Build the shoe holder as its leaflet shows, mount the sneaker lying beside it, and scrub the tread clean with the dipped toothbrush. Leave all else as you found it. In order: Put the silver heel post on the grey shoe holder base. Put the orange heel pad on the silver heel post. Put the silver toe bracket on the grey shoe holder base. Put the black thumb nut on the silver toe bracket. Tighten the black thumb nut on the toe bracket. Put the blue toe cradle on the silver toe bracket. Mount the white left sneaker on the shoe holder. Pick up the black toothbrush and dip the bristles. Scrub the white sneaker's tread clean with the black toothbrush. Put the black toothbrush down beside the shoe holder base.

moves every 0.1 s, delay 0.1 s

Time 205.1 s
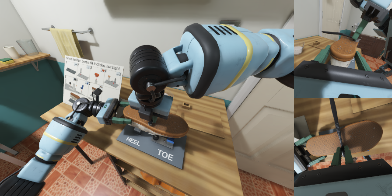C540 R502578312509597524593501463011e574517298 L483583326599502487487502401076e403603263

R511502522
R511503521
R510503520
R508503516
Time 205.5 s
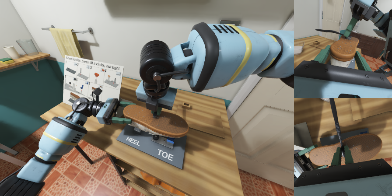C540 R506577320508597524593501462011e578518297 L483583326599502487487501401076e403603263

R503502504
R498502492
R494502482
R492502477
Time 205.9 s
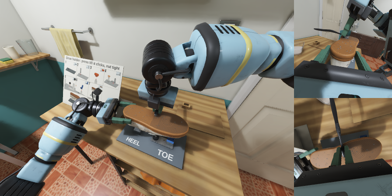C540 R507577321509596525593501462011e579518297 L482583326599502487487502401076e403604263

R491502476
R491502477
R492502479
R494502483
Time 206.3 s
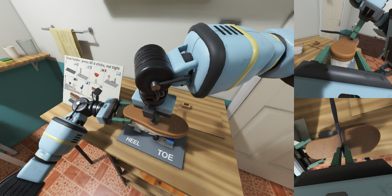C540 R503577312509596526593501462011e576517297 L482583326599502487487503401076e403603263

R499502495
R504502508
R509502517
R512502522e511503499
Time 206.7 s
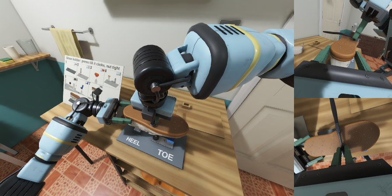C540 R504577311508597524593501462011e576517297 L483583326599502487487502401076e403603263

R512503523e512501498
R512503522
R511503521
R509503517
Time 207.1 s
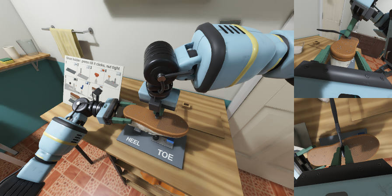C540 R508578320508597524593501462011e580518297 L483583326599502487487501401076e403604263

R503502504
R497502491
R493502482
R491502477
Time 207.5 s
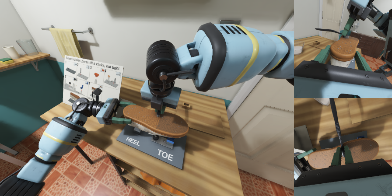C540 R509577320509596525593501462011e581518296 L482583326599502487487502401076e403604263

R491502475
R491502475
R492502477
R492502481
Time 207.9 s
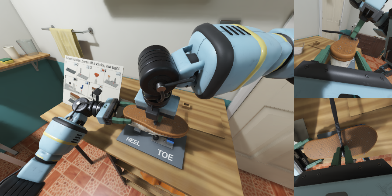C540 R505577310509596526593501462011e578517297 L482583326599502487487503401076e403604263

R495502488
hold
hold
hold
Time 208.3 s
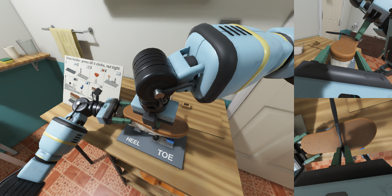C540 R504577307509596525593501462011e576516297 L482583326599502486486503401076e403604263

R502501504499500501500
R505501510
R508502516
R509502518
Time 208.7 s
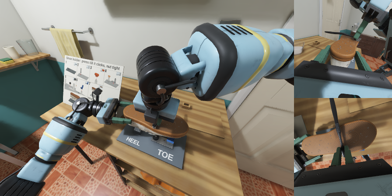C540 R505577309508597524593502462011e578517297 L483583326599502487487502401076e403603263

R510502519
R510502519
R510502519
R510503519e507500498
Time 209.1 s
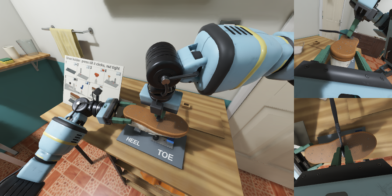C540 R509577317508597524593502462011e581519297 L483583326599502487487502401076e403603263

R509503518e506502499
R507503514e505504500
R503502503e501501500
R498502493
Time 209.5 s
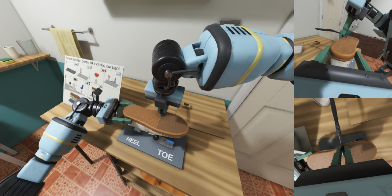C540 R512578322508597524593502462011e584520296 L483583326599502487487501401076e403604263

R495502485
R493502480
R492502479
R492502479
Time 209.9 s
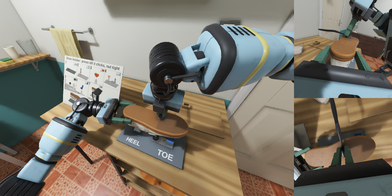C540 R510578317508596525593502462011e583518296 L482583326599502487487502401076e403604263

R492502479
R492502479
R493502481
R494502485
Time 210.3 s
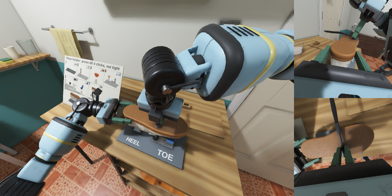C540 R507578309508596525593502462011e580517296 L482583326599502486486503401076e403604263

R499502495
R504502506
R508502515
R510502519
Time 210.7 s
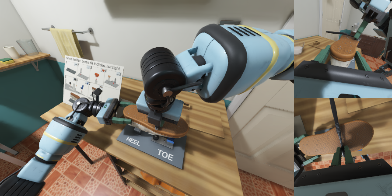C540 R507578308508597524593502462011e580517297 L483583326599502487487502401076e403604264

R511502520e509502498
R511503520e509502498
R510503520
R510503520
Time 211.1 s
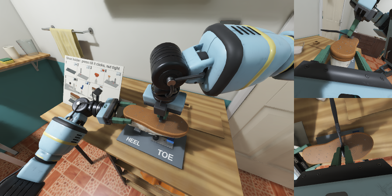C540 R511578316508597524593502462011e584518296 L483583326599502487487501401076e403604263

R510503518
R508503514
R502503504
R498502493
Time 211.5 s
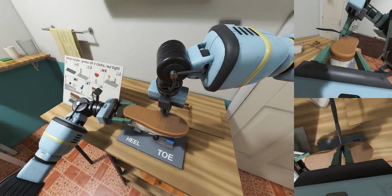C540 R515578322508597524593502462011e587520295 L483583326599502487487501401076e403604263

R494502484
R492503479
R492502478
R492502478
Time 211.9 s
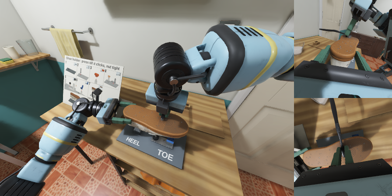C540 R512578316508596525593502462011e585519295 L482583326599502487487502401076e403604263

R491502479
R492502479
R493502480e492495500
R494502484e494495500
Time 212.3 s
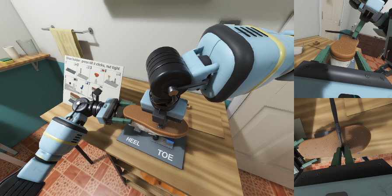C540 R509577307508596525593502462011e582517296 L482583326599502486486503401076e403603263

R499502496
R504502507
R508502516
R510502520
